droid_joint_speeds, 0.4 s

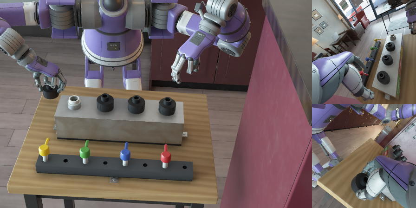R joints 114 89 -72 131 122 -70 -50, 341 -229 889, 0 0 -100, 2 100 0, 47, tips 15 16 124, 24 78 125, 6 78 125, -10 41 58. L joints 122 49 -41 93 95 -100 -6, 528 212 1077, 0 0 -100, -63 78 0, 71, tips 16 -3 125, 23 -90 126, 7 -90 126, -10 -40 66. Torso joints 285. Base. Camera 1550 -22 1789, -77 11 -63, 10 99 5

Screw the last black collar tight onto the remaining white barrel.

[0.72, -0.44, -0.02, -0.28, 0.10, -0.29, 0.74, 0.66, 0.004, 0.012, -0.003, 0.001, -0.008, -0.001, 0.000, -0.005, -0.002, -0.003, 0.003, -0.004, 0.02, 0.00, -0.01, -0.01, 0.01, 0.00, 0.00, 0.25, 0.000, 0.000, 0.000, 0.000, 0.000, 0.000, 0.000, 0.000, 0.000, 0.000, 0.000, 0.000, -0.003, 0.000, 0.000, 0.000]
